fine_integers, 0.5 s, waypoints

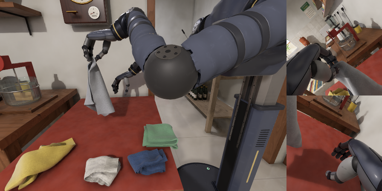R 545 -210 906, 15 15 -98, 98 -13 13, 44, tips 15 17 125, 21 76 126, 4 76 125, -12 76 121, -28 78 109. L 605 -4 1120, 44 -8 -89, -88 15 -45, 0, tips 18 -44 121, 21 -60 125, 5 -58 125, -12 -54 121, -28 -55 109. Base. Camera 417 548 1161, -1 -94 -35, -100 2 -3
54542,-21012,90588,-23312,-20580,-3418,4399,1497,1706,12454,2091,7604,12573,424,7606,12505,-1196,7629,12110,-2790,7841,10918,60455,-424,111960,-18049,21379,-5069,46,1775,-4363,12103,2097,-5987,12527,456,-5831,12520,-1247,-5364,12144,-2781,-5537,10947,0,0,0

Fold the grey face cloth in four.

54558,-20998,90619,-23296,-20609,-3427,4414,1505,1676,12459,2094,7590,12573,422,7612,12501,-1197,7635,12107,-2782,7849,10917,60437,66,114849,-17746,21060,-5520,0,1734,-5446,11628,2035,-4792,12094,478,-5266,12271,-1248,-5357,12145,-2774,-5533,10948,-2,0,-1
